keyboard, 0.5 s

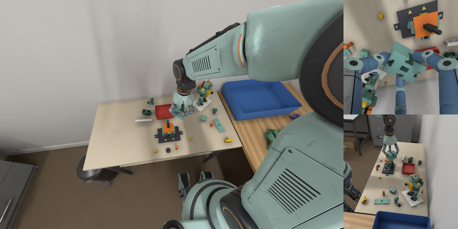R 50 493 328, 0 100 1, -82 -1 58, 46, tips 0 -29 146, 27 16 146, -28 16 146. Base. Camera 705, 0 85 53, 100 0 0

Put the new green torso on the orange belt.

> a52 r38 s36 q36 x15
